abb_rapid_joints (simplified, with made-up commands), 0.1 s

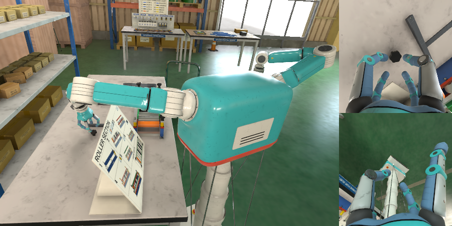R joints 53 117 -52 136 -72 75 43, 274 -422 1067, 1 1 -100, -99 12 -1, 32, tips 0 -23 123, 92 0 112, 0 23 123, -94 0 111. L joints 70 83 -97 74 -55 55 -24, 476 527 918, 14 -24 -96, 95 -24 20, 46, tips 0 30 123, 30 0 123, 0 -30 123, -30 0 123. Torso joints 495. Base. Camera -580 625 1586, 76 -42 -49, -45 -89 6
T_ROB_R: MoveAbsJ [53.0,116.5,-52.1,135.9,-71.7,75.3,43.2], v10, fine, tool0;
T_ROB_R: g_MoveTo 31.8;
T_ROB_R: Set_thumb [0.0,-22.5,123.2];
T_ROB_R: Set_index [92.2,0.0,112.0];
T_ROB_R: Set_middle [0.0,22.7,123.0];
T_ROB_R: Set_ring [-93.8,0.0,110.7];
T_ROB_L: MoveAbsJ [70.3,82.7,-96.6,74.3,-55.4,54.8,-23.5], v10, fine, tool0;
T_ROB_L: g_MoveTo 46.2;
T_ROB_L: Set_thumb [0.0,29.8,123.1];
T_ROB_L: Set_index [29.9,0.0,123.2];
T_ROB_L: Set_middle [0.0,-29.7,122.8];
T_ROB_L: Set_ring [-29.9,0.0,123.0];
Set_torso [495.2];
Set_base [0.0,0.0,0.0];

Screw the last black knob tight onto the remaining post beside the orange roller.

T_ROB_R: MoveAbsJ [53.0,116.6,-52.1,135.9,-71.7,75.3,43.2], v10, fine, tool0;
T_ROB_R: g_MoveTo 32.3;
T_ROB_R: Set_index [96.1,0.0,108.1];
T_ROB_R: Set_middle [0.0,23.3,122.6];
T_ROB_R: Set_ring [-96.9,0.0,107.6];
T_ROB_L: MoveAbsJ [72.7,81.8,-98.4,75.4,-59.8,55.6,-18.9], v100, fine, tool0;
T_ROB_L: g_MoveTo 54.0;
T_ROB_L: Set_thumb [0.0,34.1,123.1];
T_ROB_L: Set_index [33.4,0.0,123.1];
T_ROB_L: Set_middle [0.0,-33.1,122.8];
T_ROB_L: Set_ring [-33.9,0.0,123.0];
